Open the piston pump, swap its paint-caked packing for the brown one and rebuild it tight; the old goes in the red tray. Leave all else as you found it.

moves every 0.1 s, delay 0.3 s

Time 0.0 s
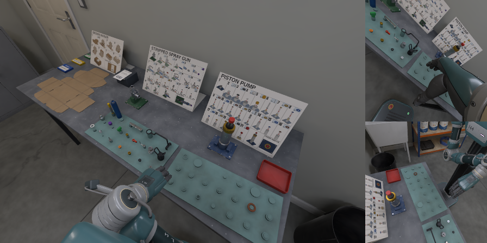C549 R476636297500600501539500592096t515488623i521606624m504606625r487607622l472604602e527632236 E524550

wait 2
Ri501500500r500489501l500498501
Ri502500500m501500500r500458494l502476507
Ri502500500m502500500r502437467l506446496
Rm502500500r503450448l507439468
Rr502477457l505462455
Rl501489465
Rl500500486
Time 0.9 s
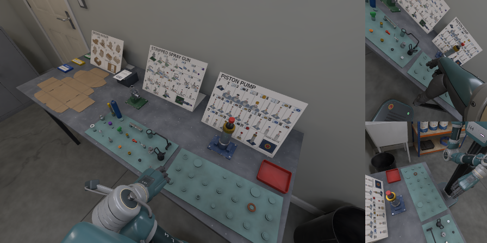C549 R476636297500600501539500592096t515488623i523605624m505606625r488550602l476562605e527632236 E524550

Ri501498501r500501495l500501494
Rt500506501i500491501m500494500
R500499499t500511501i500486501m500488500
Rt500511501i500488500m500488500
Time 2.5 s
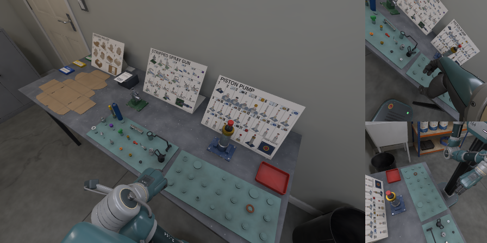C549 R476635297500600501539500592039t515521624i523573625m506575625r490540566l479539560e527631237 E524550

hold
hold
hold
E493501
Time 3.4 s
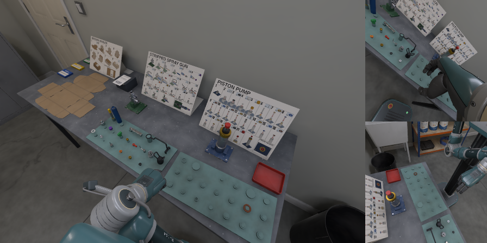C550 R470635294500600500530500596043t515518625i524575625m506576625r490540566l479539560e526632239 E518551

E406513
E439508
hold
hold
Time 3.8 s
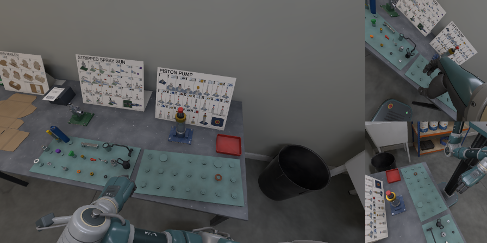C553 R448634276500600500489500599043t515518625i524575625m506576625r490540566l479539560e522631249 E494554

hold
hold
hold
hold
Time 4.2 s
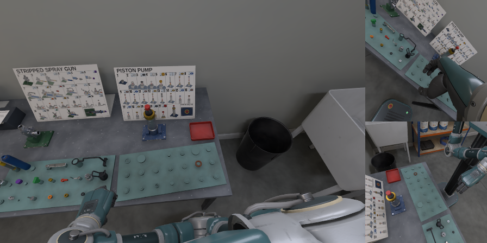C554 R443634268499600500473500596043t515518625i524575625m506576625r490540566l479539560e520631252 E485555

R511496513499495501500e512501522
R521492528499489502500e525500546
R529490539498485502500e535498553
R532490542497484501500e541496543
R533489542497484502500e544495534
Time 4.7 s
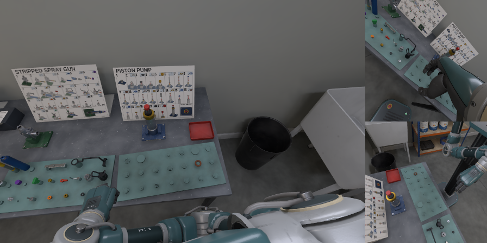C554 R447633274498600500466500594043t515518625i524575625m506576625r490540566l479539560e525631262 E485555

R532489541498484502500e546492529
R532489541498483502500
R531489541497483502500
R531489541497484502500
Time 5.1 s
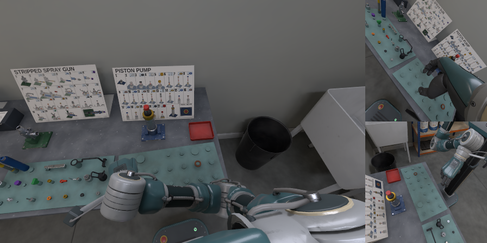C554 R460628291496600495444502583043t515518625i524575625m506576625r490540566l479539560e543629277 E485555

R531489541498484502500
R531489541498483502500
R531489541497483502500
R531489541497484502500
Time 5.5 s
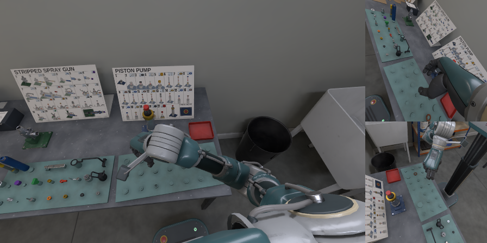C554 R475623312496599490423503564043t515518625i524575625m506576625r490540566l479539560e562622287 E485555

R531489540497484502500
R531488540498484503500
R531488541498484503500
R530489541498483502500e506482516
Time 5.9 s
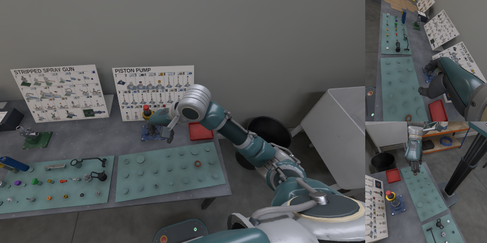C554 R489618330496599485410503543043t515518625i524575625m506576625r490540566l479539560e575611294 E485555

R529490539497484502500
R524491532498487501500
R519493524499490501500
R512495514499493501500
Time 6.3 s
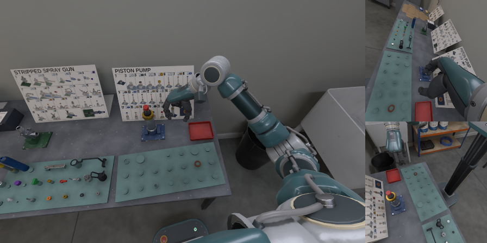C554 R500614345496598481403501522043t515518625i524575625m506576625r490540566l479539560e579603301 E485555

R506497507500496500500
R502499503
R501499501500499500500
hold
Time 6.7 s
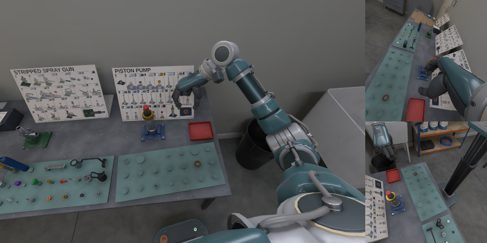C554 R506612353497598479401499511043t515518625i524575625m506576625r490540566l479539560e578599305 E485555

hold
hold
hold
hold
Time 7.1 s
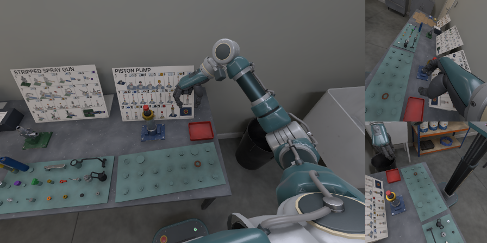C554 R507611354497598479401499510043t515518625i524575625m506576625r490540566l479539560e578599305 E485555

R498499497
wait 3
B502503500
B508512501
B517524502
R495500500500500499500 B525535503
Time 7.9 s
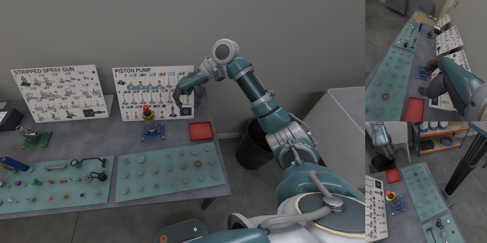C554 R506611353497598479401499510043t515518625i524575625m506576625r490540566l479539560e577599305 E485555

B531544504
B534549504
B534549504
B531544504
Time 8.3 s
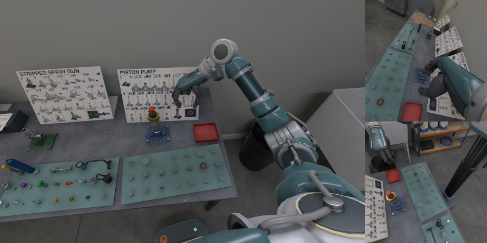C554 R505611354497598479401500510043t515518625i524575625m506576625r490540566l479539560e572599308 E485555

B526537503
B519527502
B511515501
hold
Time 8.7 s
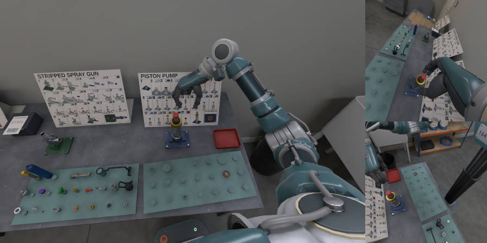C554 R507611353498598479401500511043t515518625i524575625m506576625r490540566l479539560e577599306 E485555

hold
hold
hold
hold
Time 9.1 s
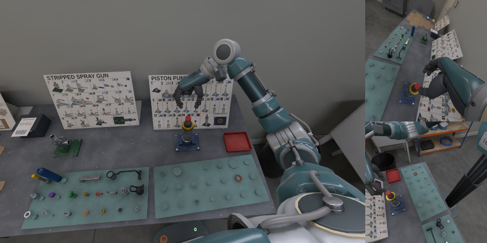C554 R507611353498598479401500510043t515518625i524575625m506576625r490540566l479539560e580599305 E485555

hold
hold
hold
hold
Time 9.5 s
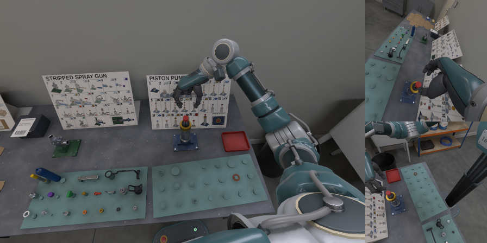C554 R506611354498598479401500510043t515518625i524575625m506576625r490540566l479539560e578599306 E485555

hold
R498513499
R498526500
R498533499
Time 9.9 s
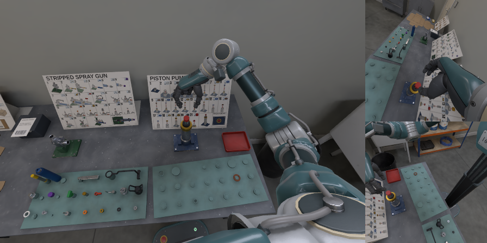C554 R506611353498598479401500510043t515518625i524575625m506576625r490540566l479539560e578599305 E485555

R499532499
R499527499
R499521499
R499516499
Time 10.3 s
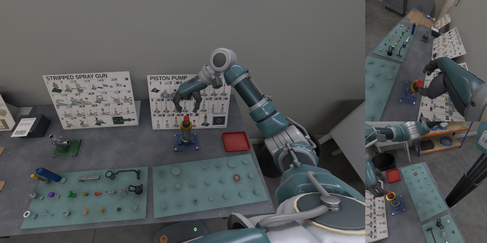C554 R506622354498598479401500510043t515518625i524575625m506576625r490540566l479539560e578603302 E485555

R499513498
R499509498
R499505499
hold
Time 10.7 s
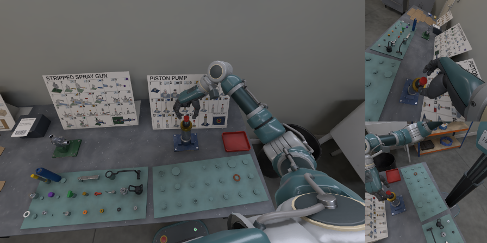C554 R506631354498598479401500511043t515518625i524575625m506576625r490540566l479539560e577605300 E485555

hold
R500500498
hold
hold
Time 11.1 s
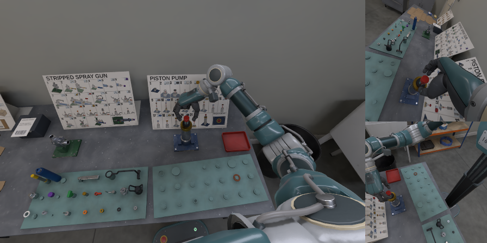C554 R506633354498598479401500511043t515518625i524575625m506576625r490540566l479539560e577605300 E485555

R499499499
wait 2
R498500499t500506500i500496500m500495500
hold
R498500499t500506500i500496500m500495500
Rt500505500i500496500m500495500
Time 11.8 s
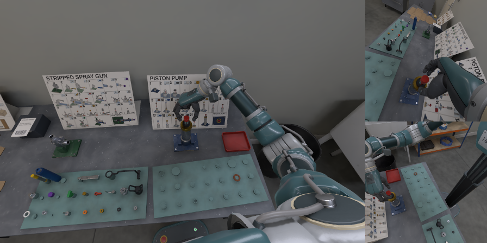C554 R506633354498598479401500511042t515518625i524575625m506575625r490540566l479539560e577605299 E485555

Rt500505500i500496500m500495500
Rt500505500i500496500m500495500
Rt500505500i500496500m500495500
Rt500505500i500496500m500495500
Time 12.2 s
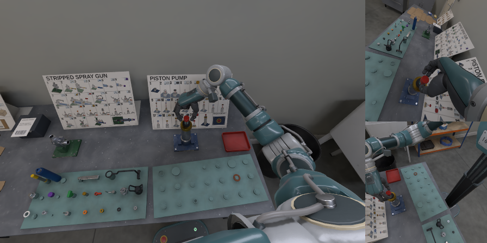C554 R505634354498598479401500511028t515526625i524569625m506568625r490540566l479539560e577605300 E485555

Rt500500499i500496500m500500499
Ri500496500m500500499
Rt500500499i500495500
Rt501506499i499499500m500497500
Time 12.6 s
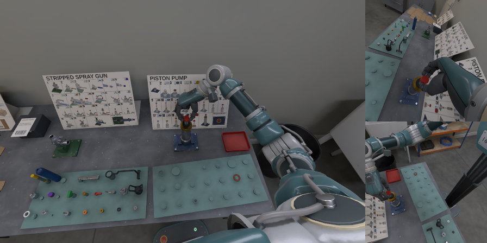C554 R505634354497598479401500511020t515529625i524564625m506564626r490540566l479539560e577605300 E485555

Rt502518495i499494497m500492497r500500497l500500498
Rt502524492i498491496m500490496l501500497
Rt502522493r500500497
R499498499i498490497m500490496r500500497l501501497
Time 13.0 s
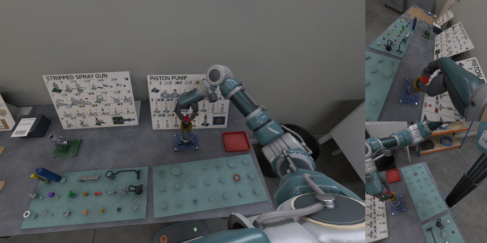C554 R505634354497598479401500511019t515529624i524562626m506564625r490540566l479539560e577605300 E485555

R499493499r500500497
R499487499t502520493r500500497l500500498
R499486499t502522492i498489496m499489495r500500497l500500498
R499489499t502525491i498488496m499488495l500500498
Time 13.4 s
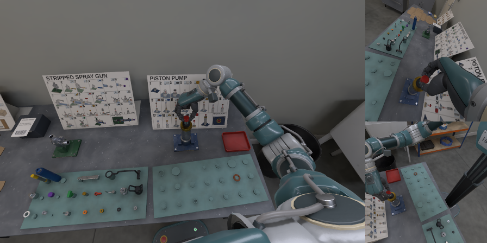C554 R505634354498598479401500511017t515531624i524562625m506564625r490540562l479540556e577605300 E485555

R499490499t503527489i498486495m499486494r500501497l500501498
R499490499t503528488l500501498
R499492499m500485493
R500494498r500501499l500501499
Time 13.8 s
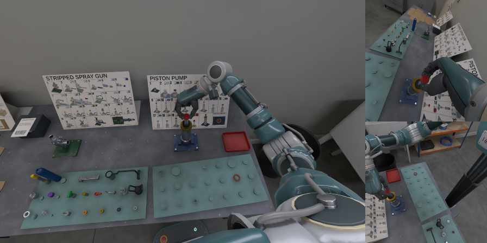C554 R505629354498598479401500511016t515532624i523562625m506564625r490540559l479540553e577604301 E485555

R500492499
R499490499
R499493498t503524490i497487495m500487494r499501499
R499496498t502519494i498490497m500489496l500500499
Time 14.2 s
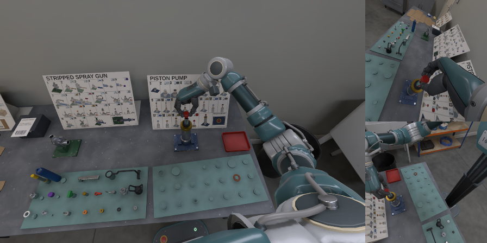C554 R506625354497598479401500511016t515532624i524562625m506564625r490541557l478541551e577603302 E485555

Rr500501499
R499498499
Rr500501500
hold
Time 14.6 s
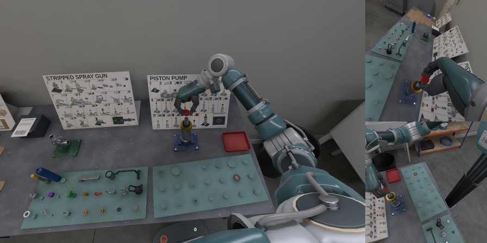C554 R505623354498598479401500511017t515532624i524562625m506564625r490542556l478542551e577602302 E485555

hold
R496498488t502517494i498492497m500491496
R491497475t502515495m500492496
R487499464t502514496i499493498
